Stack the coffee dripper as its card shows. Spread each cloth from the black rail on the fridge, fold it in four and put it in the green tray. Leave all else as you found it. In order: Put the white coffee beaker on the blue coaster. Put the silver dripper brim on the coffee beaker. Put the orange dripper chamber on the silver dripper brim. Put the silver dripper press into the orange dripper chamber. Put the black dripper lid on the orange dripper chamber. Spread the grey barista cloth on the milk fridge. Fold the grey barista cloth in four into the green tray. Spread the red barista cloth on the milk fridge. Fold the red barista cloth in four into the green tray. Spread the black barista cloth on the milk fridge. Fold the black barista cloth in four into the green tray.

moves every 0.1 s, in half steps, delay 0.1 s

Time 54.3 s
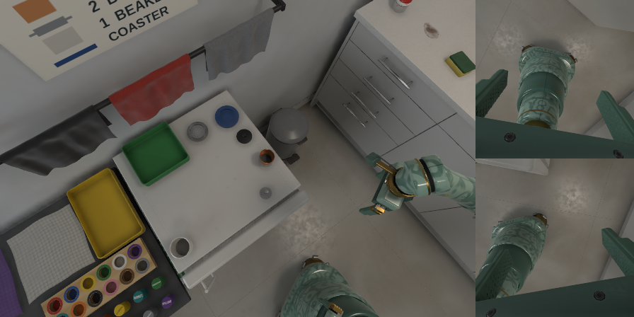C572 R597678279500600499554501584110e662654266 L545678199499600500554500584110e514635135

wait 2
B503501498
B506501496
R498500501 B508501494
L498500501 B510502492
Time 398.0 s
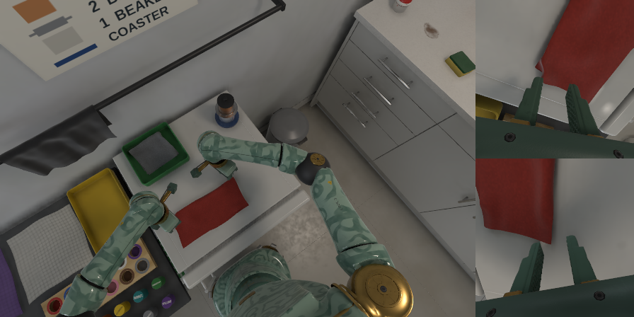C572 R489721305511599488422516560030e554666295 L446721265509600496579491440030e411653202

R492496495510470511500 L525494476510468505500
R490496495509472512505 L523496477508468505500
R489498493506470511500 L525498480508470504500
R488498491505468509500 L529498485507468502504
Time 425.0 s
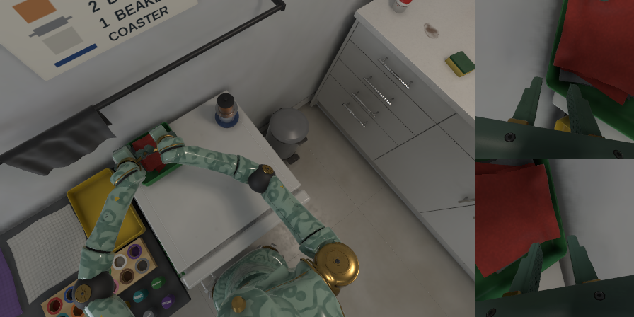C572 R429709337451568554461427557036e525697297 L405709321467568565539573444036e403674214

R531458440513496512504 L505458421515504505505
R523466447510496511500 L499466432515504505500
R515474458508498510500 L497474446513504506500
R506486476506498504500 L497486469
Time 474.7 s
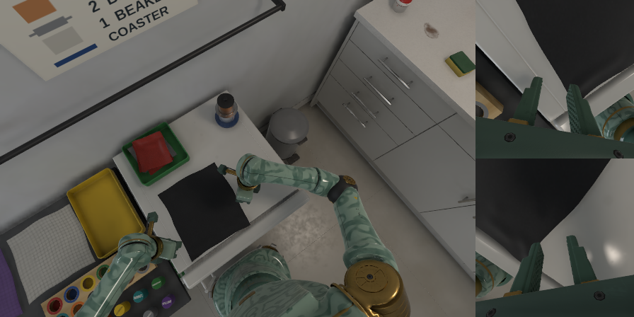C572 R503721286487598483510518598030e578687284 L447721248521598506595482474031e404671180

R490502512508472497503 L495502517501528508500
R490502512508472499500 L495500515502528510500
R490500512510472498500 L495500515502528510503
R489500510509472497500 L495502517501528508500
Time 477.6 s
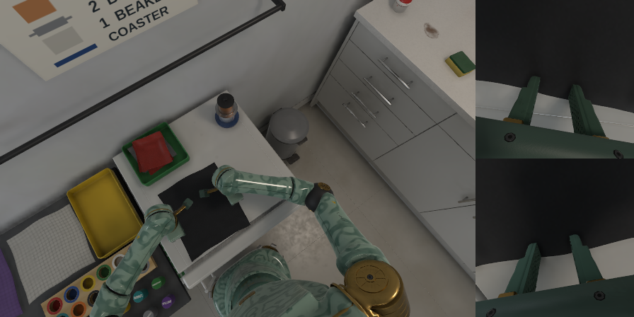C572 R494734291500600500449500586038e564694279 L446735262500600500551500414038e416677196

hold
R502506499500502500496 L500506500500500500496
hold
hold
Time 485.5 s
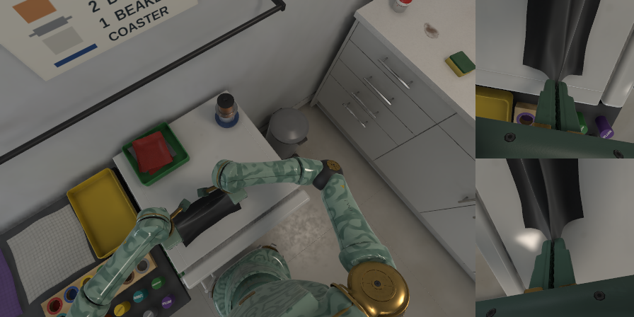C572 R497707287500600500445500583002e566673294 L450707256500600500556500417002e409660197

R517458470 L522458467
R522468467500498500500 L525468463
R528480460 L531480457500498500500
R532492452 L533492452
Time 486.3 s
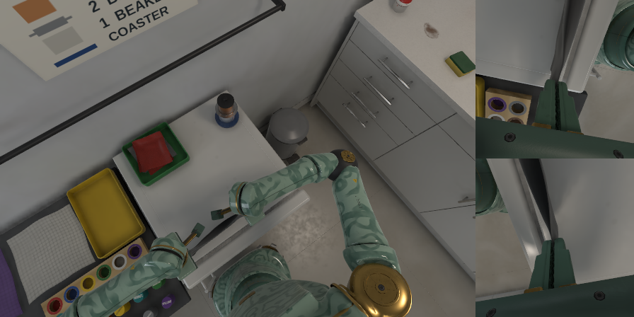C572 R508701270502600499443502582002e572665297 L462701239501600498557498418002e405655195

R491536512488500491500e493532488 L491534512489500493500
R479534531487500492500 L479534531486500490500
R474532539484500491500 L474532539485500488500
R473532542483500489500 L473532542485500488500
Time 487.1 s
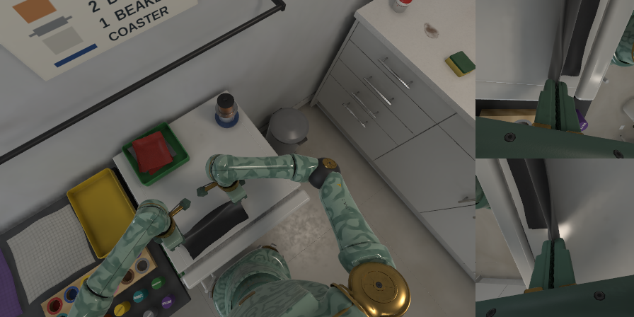C572 R498717285518595475446531578002e560673293 L452717253517595475554470422002e413664201

R475540537486500490500 L475542537486498490500
R476542534486500490500 L477542536486500490500
R479540531488500491500 L478538533488500491500
R482536528491500493500 L481534528491500493500
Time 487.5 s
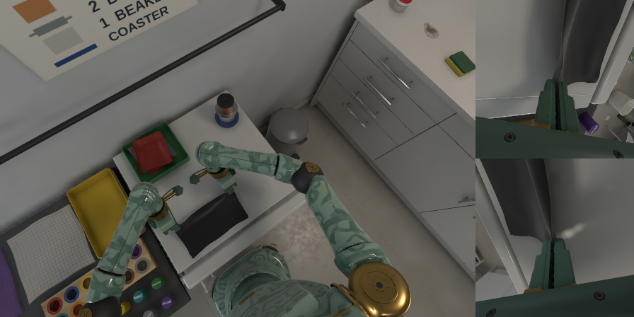C572 R493726292525590464449544574002e548674289 L447726261525590464552456426002e423667209

R484528525492500495500 L484530525492500495500
R486522520494500496500 L487526522495500498500
R488518515497500497500 L489518517496500499500
R491514512497500497500 L493512511497500499500
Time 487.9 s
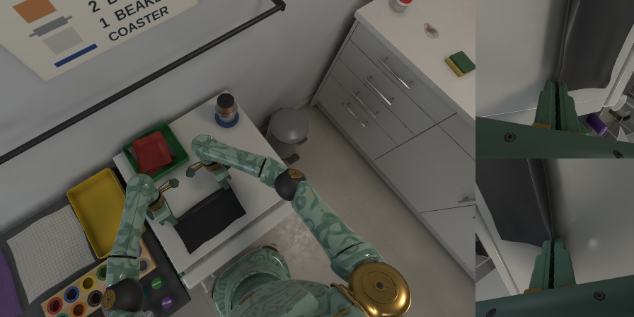C572 R489732298529586458451550571002e537674285 L443732266529586459550450429002e435668218

hold
L499500503500500500500
L500500500
hold
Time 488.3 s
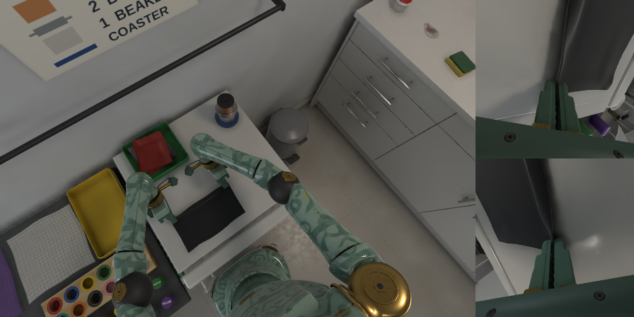C572 R489733298529586458451551571002e534673284 L443733266529586459550450429002e438667220

hold
hold
hold
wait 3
R501494497500500500511 L502492499500502500511
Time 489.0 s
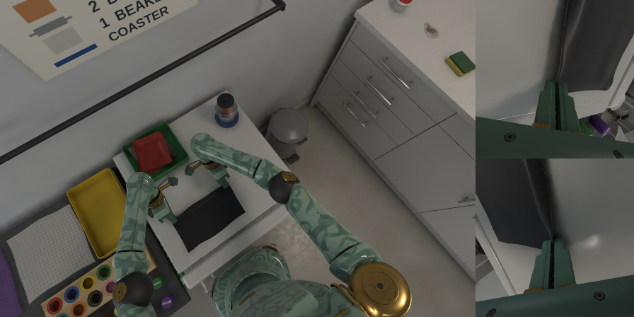C572 R489733298529586458451551571002e534673284 L443733266529586459550450429002e438667220

R500490500501500502500 L502488499
R499492503503500501500 L499492503501502502500
R496496506505500502500 L496496506503500503500
R491496512508500505500 L491496512508500505500
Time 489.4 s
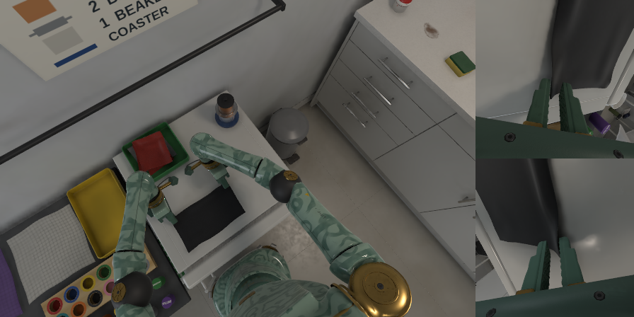C572 R488731299528588460450548572013e535673284 L443731267527587459550451428014e437666220

R490496514512500509500 L488496515513500508500
R490494514514500510500 L490492514514500510500
R492490513514500510506 L490490514514500510506
R492484513517500511500 L490484514517500511500
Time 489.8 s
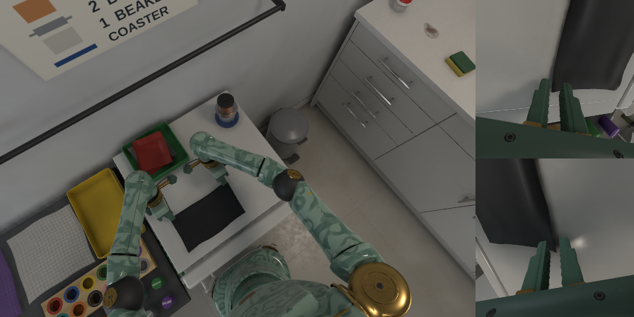C572 R486730302522593469447538576020e539674286 L440730270521593469552462424019e432666217

R492478513520500514506 L493478511520500514506
R497468503525500516500 L498468501525500516500
R505460492526498518504e561514516 L507460489528498518504
R508466487521492516500 L518464479523492515500
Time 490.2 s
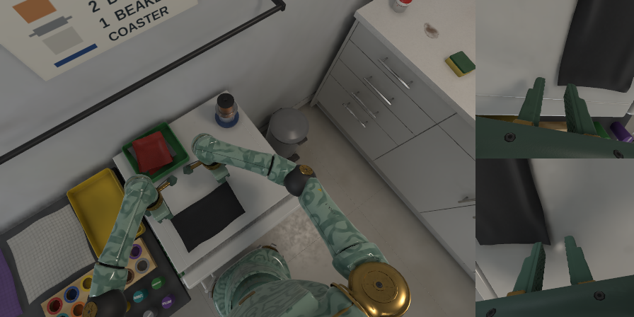C572 R485723303510599487443517581030e549676289 L439723271509599487557484419029e420665208

R504478488515484512500 L528476473514482510500
R500490489507474508500 L533490469508474505500
R500498489502468506504 L538498465505468502504
R500500487501466504500 L539500462504466499500
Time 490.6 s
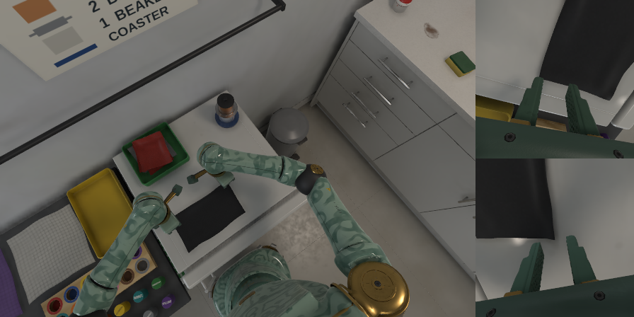C572 R486720300504600495429506570034e554678290 L447720264504600497571495430033e413664201

R500500487503464503500 L541500462504464499500
R500500487501466502500 L539500462504466501500
R500500487501466502503 L540500464504466501504e493504488
R500500487501466504500 L540500464504466501500e497504491
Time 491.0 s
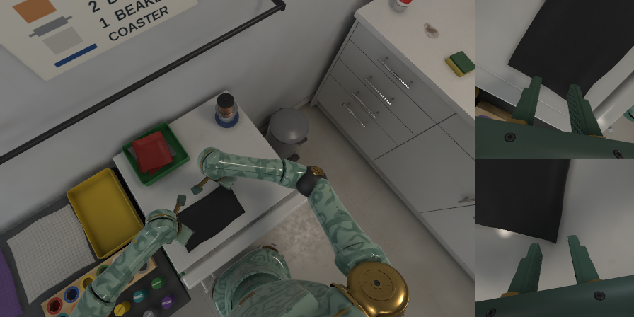C572 R486721298503600498413503548037e555679289 L456720256504600503587498451037e410664197

R500500487503466503500 L540502464503466501500e498502494
R496500489503466503500 L536502470503466501500
R493502488501466502503 L533502479504464501500
R489504487499466503500 L529502492504464501500
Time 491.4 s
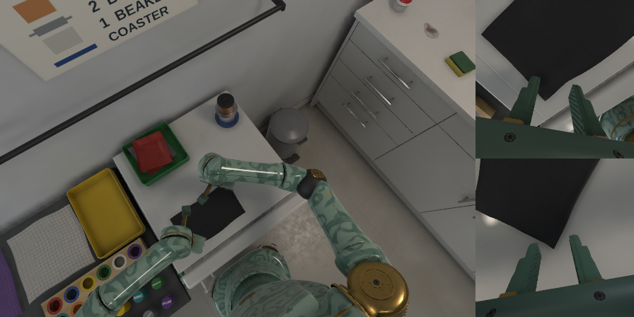C572 R485721295501600500403501523040e555682287 L464721250501600507597500477037e410664197

R483504487498466501500e483514487 L524502502504466501504
R483504487500466500500e478514487 L524502506506466500500
R482504485500466500503 L524504506506466500500
R482502485498464501500 L524504506504466501500
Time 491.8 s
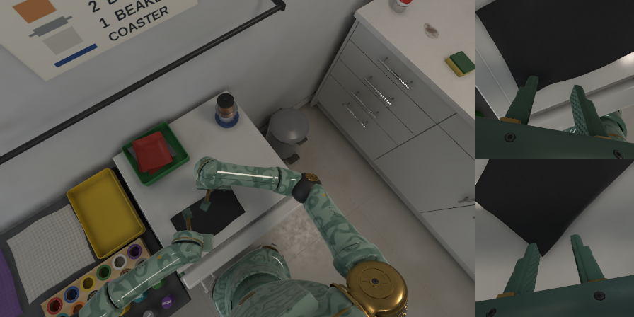C572 R481722292500600499400500497043e551684284 L469722251499599512600501504041e413664201

R483502487498464501500 L523502504504466501500
R483504487500466500500 L523504504506466500500
R482504485500468500500 L522504507506466500503
R479504482498468501500 L524504508504468501500
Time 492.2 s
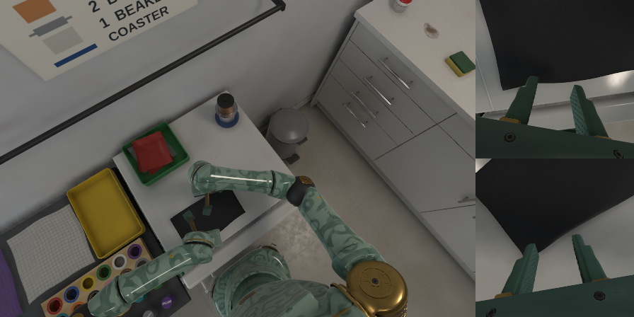C572 R477723289501600499405500470043e547685282 L474723253495599515595500530044e417664205

R478506480498472501500 L525504510505472502500
R474506475498476501500e471508479 L524506513505476502500
R473506472499478498500e468508477 L524508515503478501500
R475506473499482498500 L522506513503482501500
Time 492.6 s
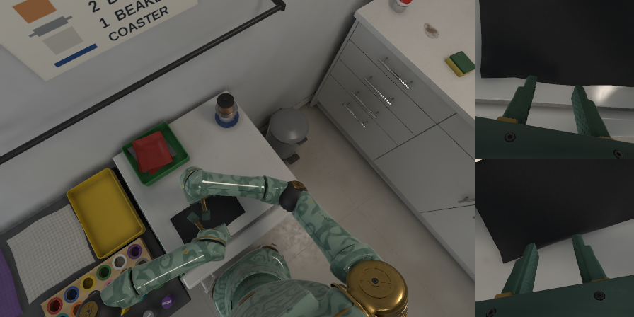C572 R471724284502600498412500452043e541687278 L479724256490598516588500548044e422664211

R480506480500484500500 L517504513503486501500
R484502487498488501500 L514502510503490501500
R490502489498492501500 L510502505502492499500
L505500502500496500500
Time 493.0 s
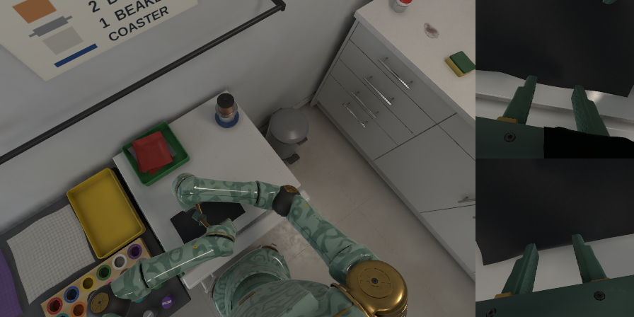C572 R467725281502600497418500443043e537687276 L482725258488598517583500556044e426664214

hold
hold
hold
R502506499 L499508498
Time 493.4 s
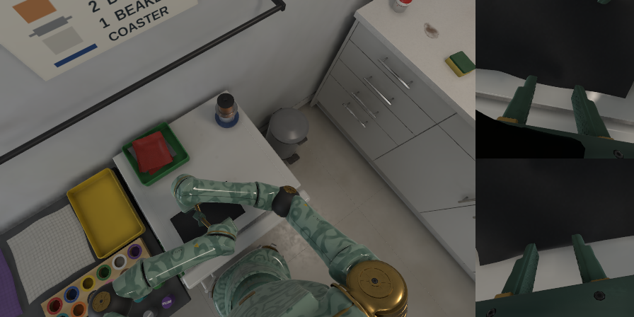C572 R467725280502600497418500443043e537687276 L483725258488598517583501556044e427664214

R503516501 L500518500502500499500
R503524503 L501524502e503526490
R503526503502500499500 L500528500
R503526501 L500526500
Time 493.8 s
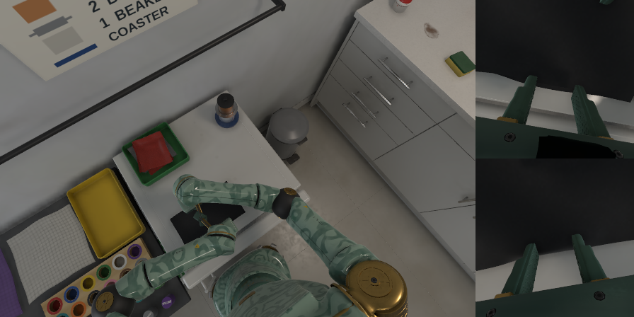C572 R468730281502600497418500443043e537689274 L482731258488598517582500557044e427668213

R503524501 L502524499
R500516500 L502518499
R500510500 L502512499
R501506497
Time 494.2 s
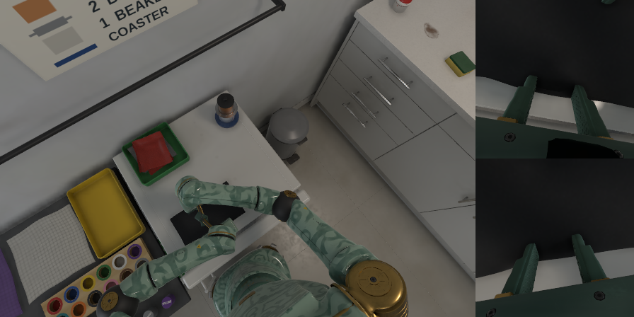C572 R468734281502600498418500443042e538691273 L483734258488598517583500556044e428671212

L499504498
hold
hold
R502506499499500498494 L499504498500498500492
L499506498
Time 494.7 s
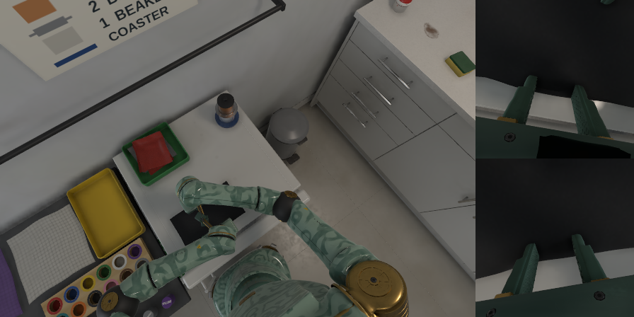C572 R468734281501600498418500443040e538691273 L483734258488598518582500557044e428671212

L500506500
hold
R503506501499500498494 L500506500499500498494
hold
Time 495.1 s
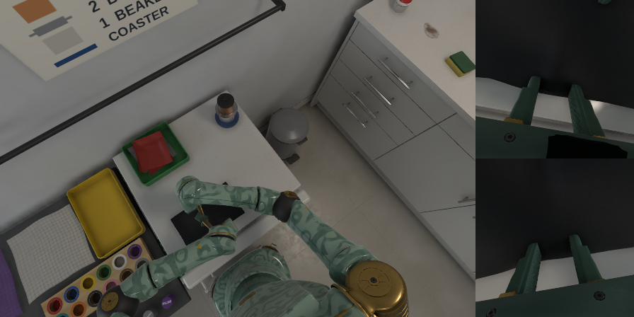C572 R468734281502600497418500443031e538691273 L483734258488598517582500557031e428671212

R503508501502500499493 L499508498500500500494
hold
R503508501499502498494 L500508500500500500493
hold
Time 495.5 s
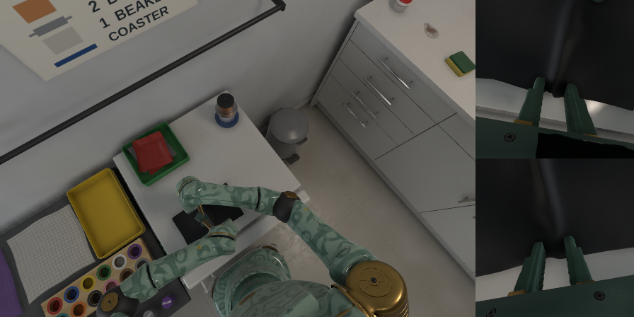C572 R468734281501600497417499444019e538691273 L483734258488598518582500557018e428671212

R503510501501500497493 L500510500500500500494
hold
R504510501499500498493 L499510498497500499494
R504510501499500498493 L499510498497500499494
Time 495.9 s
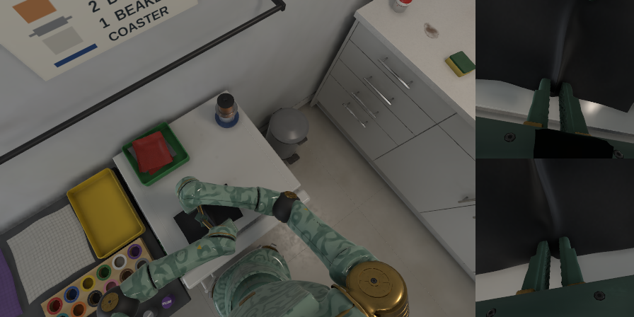C572 R468734281501600498418500443003e538691273 L482734258488598518582500557006e428671212

L500510500
R503510501499500498495
hold
L500510500500500500490
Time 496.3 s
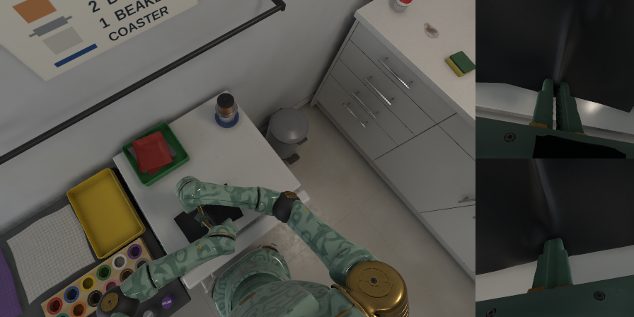C572 R468734281501600497418500443000e538691273 L483734258488598518582500557006e428671212

hold
hold
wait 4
R503502501
R503494501499500498514
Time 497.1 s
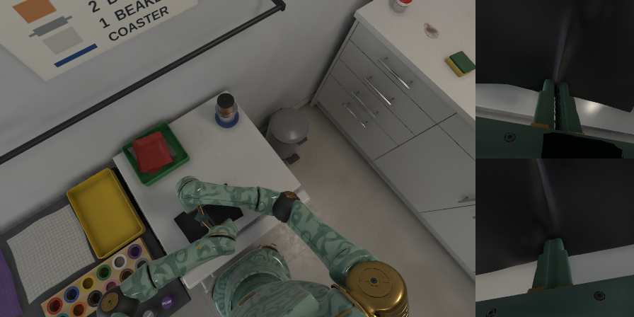C572 R468734281502600497418500443000e538691273 L482734258488598518582500557004e428671212

R501486502
R500478500500500500527
R500478500
R501482502500500500508
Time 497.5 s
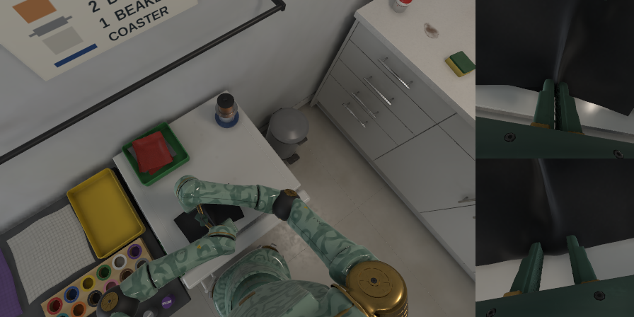C572 R468730281502600497418500443030e538689274 L483734259488598518582500557004e428671212

R500488500
R500494500
hold
hold
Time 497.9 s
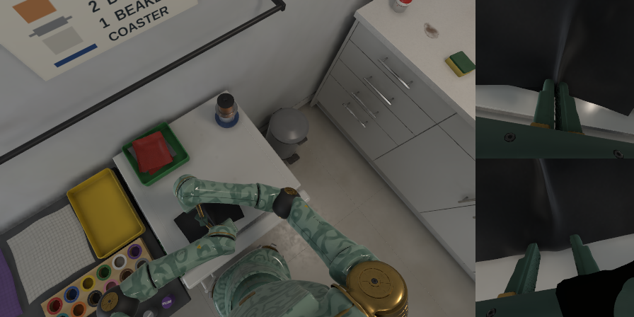C572 R468728281502600497418500443038e538688275 L482734259488598518582500557004e428671212

hold
hold
hold
R501500502
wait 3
R502508495500500500504
R507516489497500499506
R509522488
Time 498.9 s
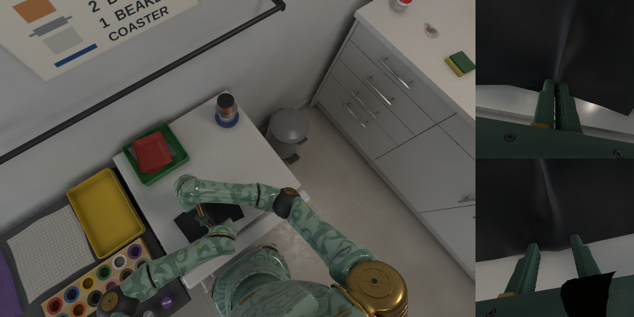C572 R468730280502600497418500443044e538689274 L482734259488598518582500557004e428671212

R506524494
R503522497e502516487
R501516497
R500508500
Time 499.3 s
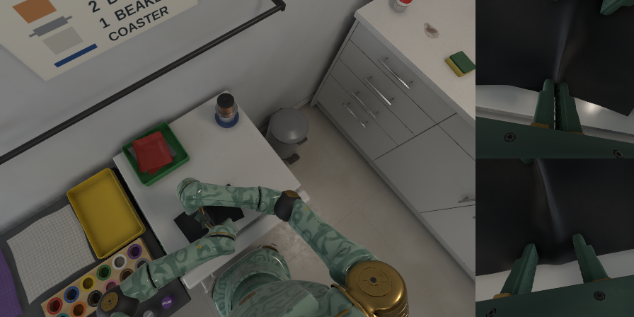C572 R469734279502600496418500443044e539692272 L483734259488598518582500557004e428671212

hold
hold
R502508499499500498493
hold
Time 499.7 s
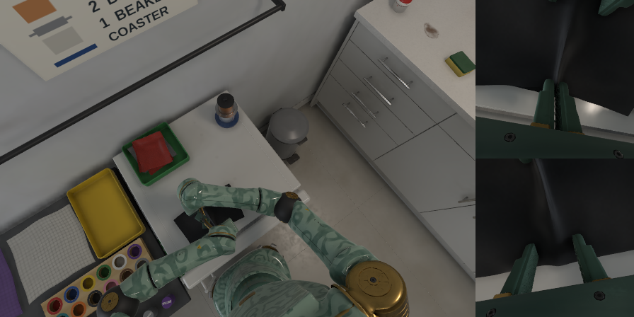C572 R469734279502600496418499443038e539692272 L483734259488598518582500557004e428671212

hold
hold
R503510501499500498496
hold
hold
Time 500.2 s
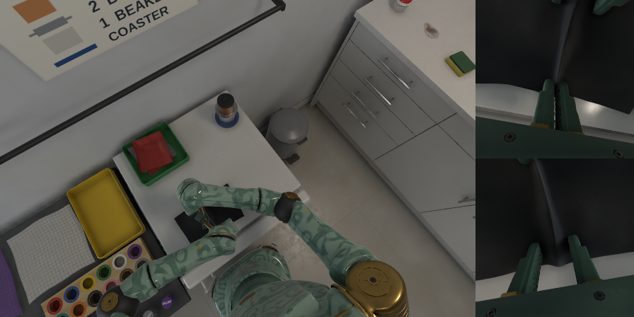C572 R469734279502600496418499443034e539692272 L483734259488598518582500557004e428671212

hold
R503510501499500498493
hold
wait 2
R503510501499500498495
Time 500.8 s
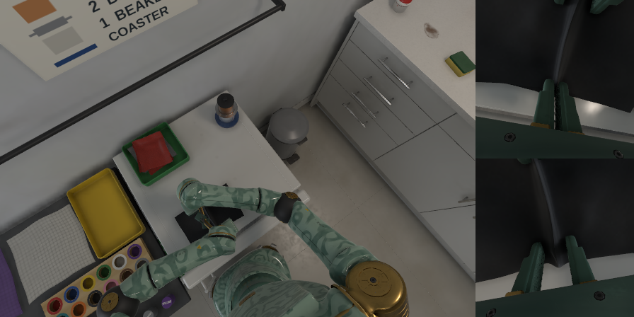C572 R469734279502600496418499443028e539692272 L483734259488598518582500557004e428671212

hold
hold
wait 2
R501500502500500500500 L501500502500500500500
hold
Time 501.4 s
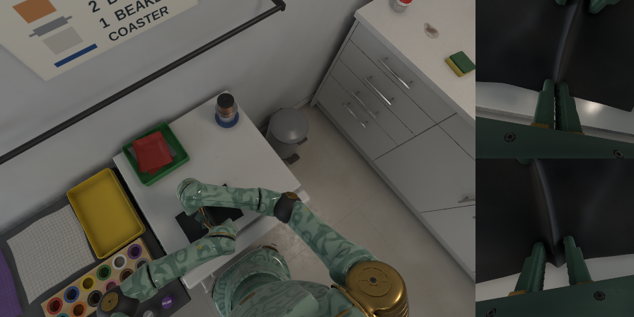C572 R469734279502600496418499443023e539692272 L483734259488598518582500557004e428671212

hold
L499500498
hold
R500502500
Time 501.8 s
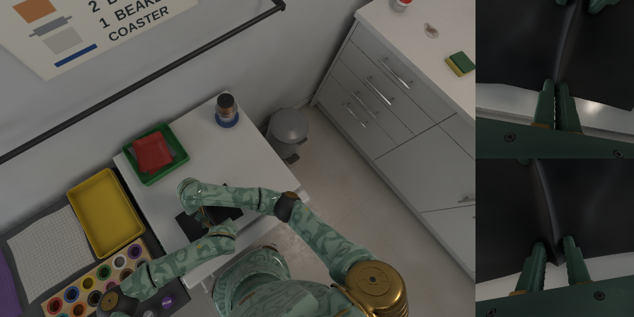C572 R469734279502600496418499443023e539692272 L482734259488598518582500557004e428671212

hold
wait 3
R500504500500500500494
R499506498
hold
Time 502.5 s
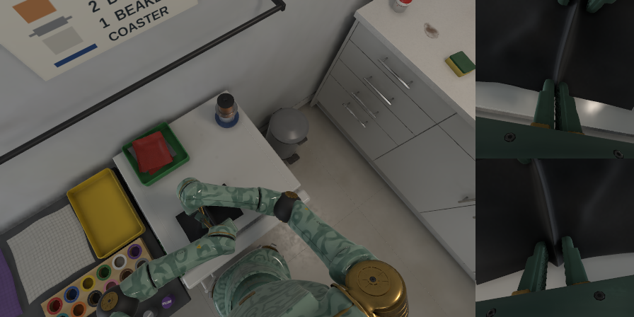C572 R469734279502600496418499443017e539692272 L482734259488598518582500557004e428671212

R502506499
R502506499500500500495
hold
hold
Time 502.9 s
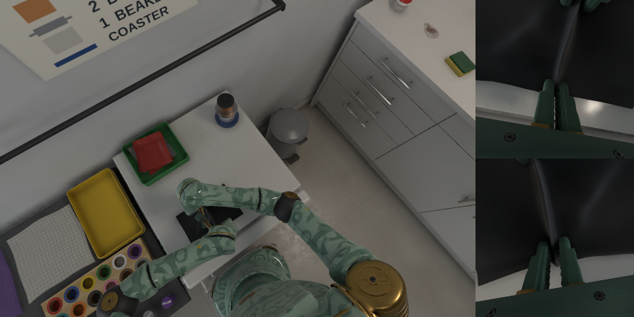C572 R469734279502600496418499443013e539692272 L482734259488598518582500557004e428671212

R502506499499500498494
R502506499499500498494
R502506499500500500495
hold
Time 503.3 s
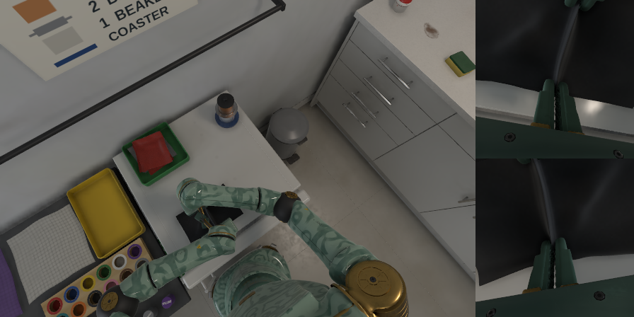C572 R469734279502600496418499443003e539692272 L482734259488598518582500557004e428671212

hold
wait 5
R502502499499500498500 L500496500
R500494500499500496500 L502488499
R499484498 L502478499
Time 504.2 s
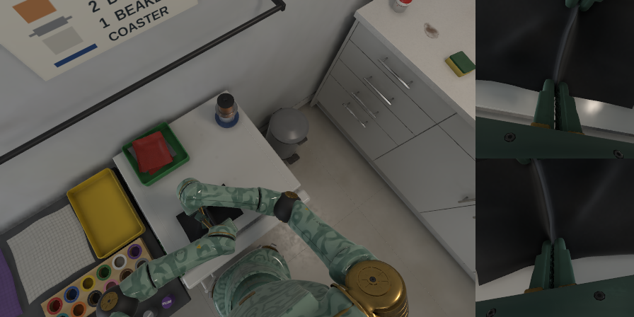C572 R469734279503600496418500443002e538691273 L482733259488598518582500557004e428670212

R499472498 L500470500
R500468500 L500468500
R500468500 L500470500
R500470500 L500472500
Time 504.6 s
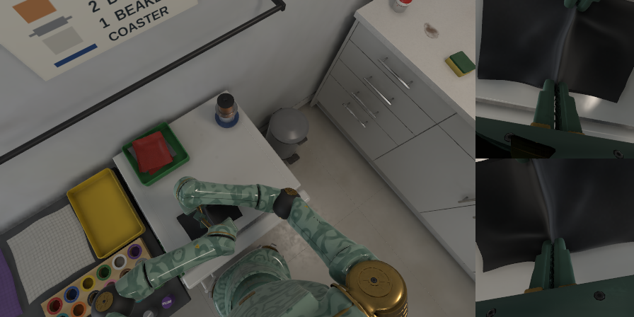C572 R469727279503600496418500443002e538688275 L483727259488598518582499557004e427665214

R500476500 L500476500
R499480498 L502480499
R499484498 L502484499
R500490500
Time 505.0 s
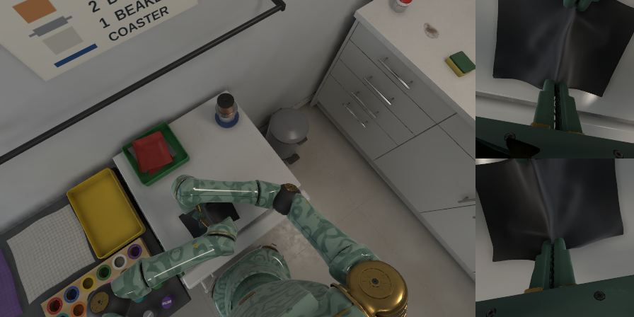C572 R469723279504600495418500443002e537685278 L483722259488598518582500557004e426662215

L500498500
R500500500
hold
hold
R500488500501502502500 L499488498
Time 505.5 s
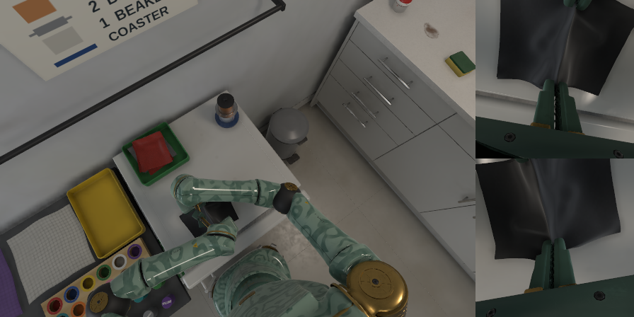C572 R469722279504600495418500443002e537685278 L483722259488598518582500557004e426662215

R500474500503502503500 L497478499499502503500
R501466502503504501500e503468525 L497470499499504503500
R501462502500506500500 L497462499500506500500
R499454503498508501500 L494454500500508500500
